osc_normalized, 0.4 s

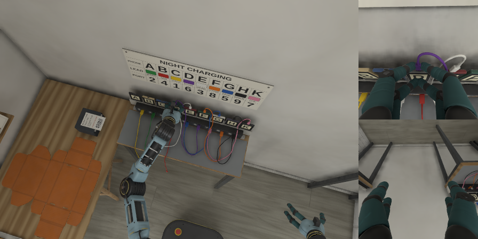R 390 -350 1056, 57 0 -82, 0 100 0, 112, tips 19 -66 131, 19 66 131, -19 66 131, -19 -66 131. L 725 302 994, 79 4 -61, 2 -100 -3, 5, tips 19 11 129, 19 -11 130, -19 -5 130, -19 5 130. Base. Camera 249 139 2227, 32 10 -94, 28 -96 0

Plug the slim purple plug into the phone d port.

[-0.002, -0.003, 0.001, 0.000, 0.000, 0.000, -1.00, 0.000, 0.000, 0.000, 0.000, 0.000, 0.000, 0.000, 0.000, 0.000, 0.000, 0.000, 0.000, 0.014, -0.006, -0.037, -0.003, 0.011, 0.001, 1.00, 0.000, 0.000, 0.000, 0.000, 0.000, 0.000, 0.000, 0.000, 0.000, 0.000, 0.000, 0.000, 0.000, 0.000, 0.000]
